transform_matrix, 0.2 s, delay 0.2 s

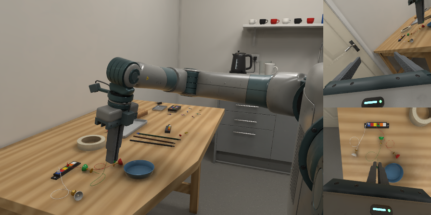R 594 -53 81, 19 1 -98, -5 -100 -2, 7. L 565 346 116, 87 -48 -7, -46 -77 -43, 128. Camera 173 477 409, 43 -87 -25, -90 -44 1
right matrix: 0.981 -0.053 0.187 0.594 -0.056 -0.998 0.011 -0.053 0.186 -0.021 -0.982 0.081; gripper: 0.007
left matrix: -0.155 -0.464 0.872 0.565 -0.410 -0.773 -0.484 0.346 0.899 -0.433 -0.071 0.116; gripper: 0.128

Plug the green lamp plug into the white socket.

right matrix: 0.860 0.004 0.510 0.671 -0.009 -1.000 0.022 -0.050 0.510 -0.024 -0.860 0.130; gripper: 0.005
left matrix: -0.155 -0.464 0.872 0.565 -0.411 -0.772 -0.484 0.345 0.898 -0.434 -0.071 0.116
